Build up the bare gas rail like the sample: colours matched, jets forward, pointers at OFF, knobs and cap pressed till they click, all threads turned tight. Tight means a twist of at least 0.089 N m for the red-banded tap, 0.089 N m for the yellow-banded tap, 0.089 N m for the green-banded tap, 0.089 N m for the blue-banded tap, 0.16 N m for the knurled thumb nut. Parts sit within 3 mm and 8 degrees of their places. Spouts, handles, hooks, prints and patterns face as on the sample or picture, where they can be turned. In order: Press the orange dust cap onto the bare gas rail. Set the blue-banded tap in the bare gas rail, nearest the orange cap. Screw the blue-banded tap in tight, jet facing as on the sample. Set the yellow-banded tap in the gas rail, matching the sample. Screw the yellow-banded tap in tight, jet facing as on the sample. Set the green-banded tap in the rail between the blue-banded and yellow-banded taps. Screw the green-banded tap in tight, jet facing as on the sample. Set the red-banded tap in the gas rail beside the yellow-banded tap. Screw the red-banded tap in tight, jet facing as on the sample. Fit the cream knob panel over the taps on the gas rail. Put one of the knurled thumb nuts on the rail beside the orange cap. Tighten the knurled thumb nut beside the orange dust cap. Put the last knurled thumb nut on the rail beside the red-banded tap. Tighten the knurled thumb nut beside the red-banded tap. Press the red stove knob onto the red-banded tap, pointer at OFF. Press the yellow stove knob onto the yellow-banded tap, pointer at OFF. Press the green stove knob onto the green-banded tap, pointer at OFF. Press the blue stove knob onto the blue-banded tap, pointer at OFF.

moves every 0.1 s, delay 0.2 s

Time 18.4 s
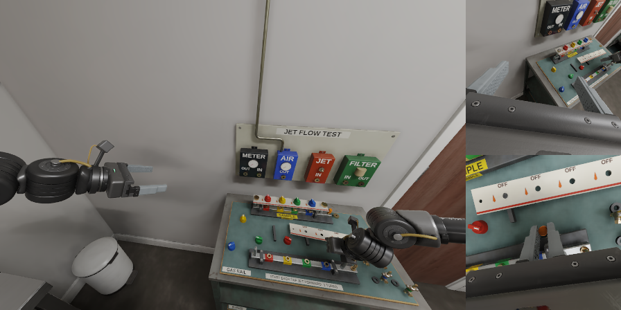C534 R596660326508590542598500481014e646567283 L438585344566549557566499425110e352581271

R520493478
R513514486
R506524494
R502522498
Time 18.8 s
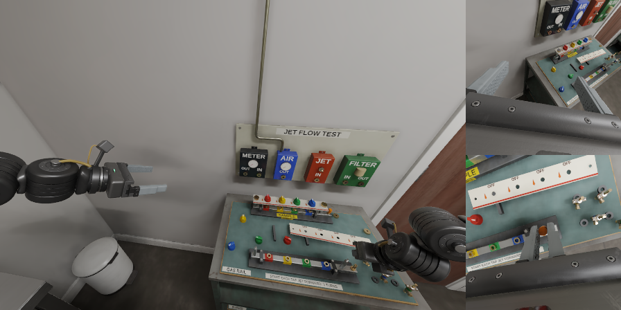C534 R606648314509591541597501477014e653562263 L438584344566549557566499425110e352581271

R500514500
hold
hold
hold
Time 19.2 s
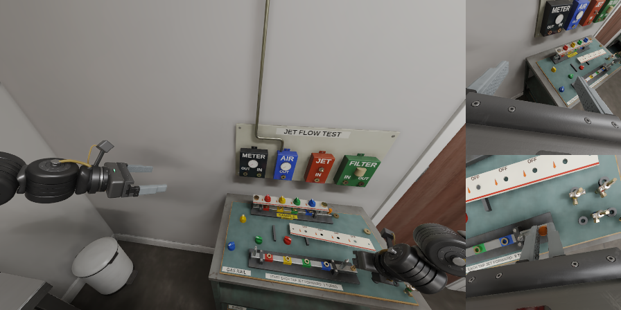C534 R607656312510591541597500476014e653564261 L438584344566549557566499425110e351581271

R500504499500501499500
R501508499
R500509499500501500500
R500509500
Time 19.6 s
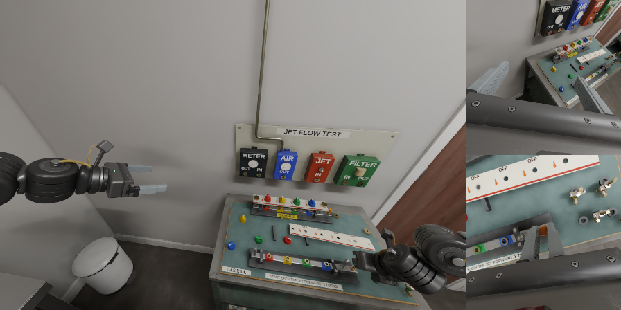C534 R607656313510591541597500476014e653564262 L438584344566549557566499425110e352581271

R500508500
R500507500
R500505499
R500504500
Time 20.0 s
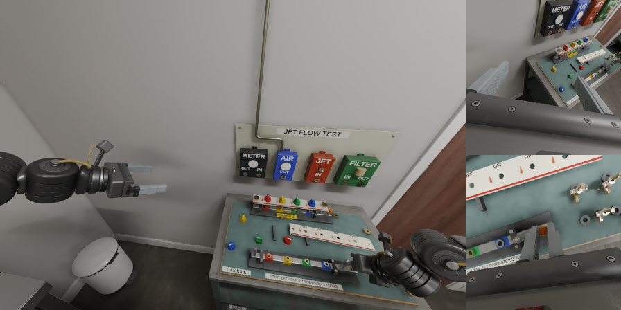C534 R607660312511591541597500475014e653565263 L438584344566549557566499425110e352581271

hold
hold
R500501500500500500500
hold
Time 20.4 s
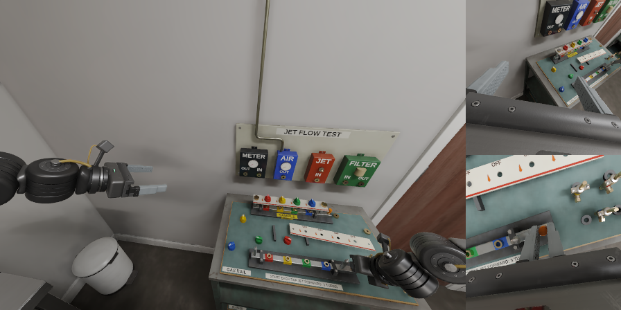C534 R608662312511591541597500475014e653565263 L438584344566549557566499425110e352581271

R500502500
R500505500
R500508500
R500511500
R500514499
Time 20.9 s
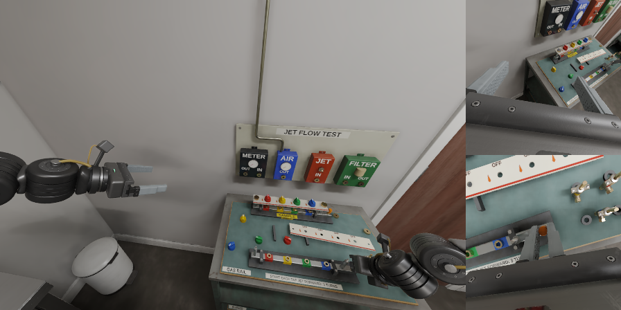C534 R608662313511590542597500475014e653565264 L438584344566549558566499425110e352581271

R500516499
R500517499
R500517499
hold
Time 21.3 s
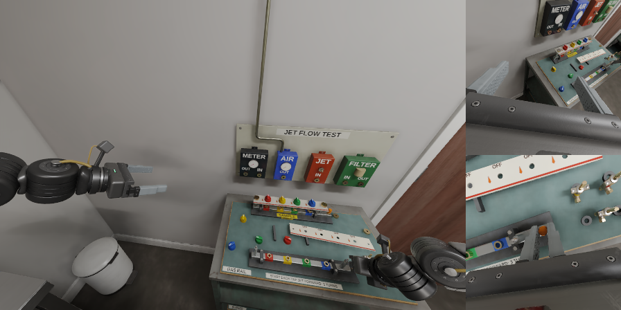C533 R608663314512589544597499475014e654565264 L438585345566549558566499425110e352581272

R500514499
R500511499
R500508499
R500506499
